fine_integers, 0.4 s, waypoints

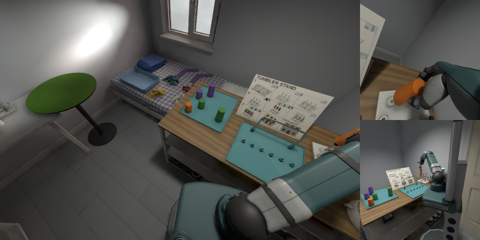R 511 -606 223, 0 1 -100, 58 -82 -1, 42, tips 16 18 124, 24 75 125, 7 75 126. Base. Camera 13 187 765, 60 12 -79, 20 -98 0
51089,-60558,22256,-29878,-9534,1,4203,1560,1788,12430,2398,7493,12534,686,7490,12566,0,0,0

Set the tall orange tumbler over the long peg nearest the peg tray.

51168,-60316,20220,-29992,-9926,111,2753,1630,2922,12245,2375,6912,12463,628,6847,12403,2,0,-5
